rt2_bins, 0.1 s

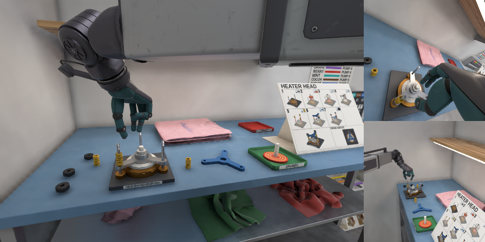R 510 473 147, 0 -1 -100, 86 -51 1, 35, tips 15 22 122, 24 72 123, 6 73 123, -8 31 78, -19 33 70. Base. Camera 68 422 291, 95 -18 -26, -18 -98 2

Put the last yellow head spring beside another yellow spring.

0 126 135 124 128 128 126 158 128 128 128 128 128 128 128 128 128 128 128 128 128 128 128 128 128 128
